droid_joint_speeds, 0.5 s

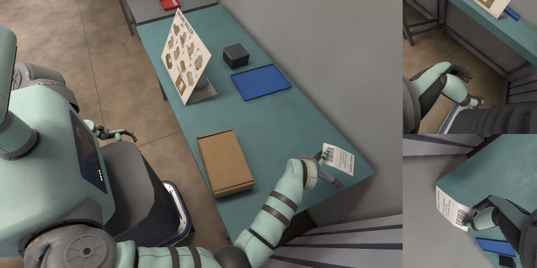R joints 52 36 -30 69 52 -55 -148, 726 -243 991, 98 21 0, 0 0 -100, 0, tips 13 36 104, 18 44 105, 3 44 105. L joints -55 12 4 109 105 -37 7, 117 267 733, 39 -80 -45, -68 -58 45, 50, tips 13 -8 105, 17 -70 105, 3 -71 105. Torso joints 287. Base. Camera 257 -302 1589, 20 46 -87, 89 -45 -3

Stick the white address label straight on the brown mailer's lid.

[0.00, 0.00, 0.00, 0.00, 0.00, 0.00, 0.00, 1.00, 0.000, 0.000, 0.000, 0.000, 0.000, 0.000, 0.000, 0.000, 0.000, 0.00, 0.00, 0.00, 0.00, 0.00, 0.00, 0.00, 0.39, 0.000, 0.000, 0.000, 0.000, 0.000, 0.000, 0.000, 0.000, 0.000, 0.000, 0.000, 0.000, 0.002]
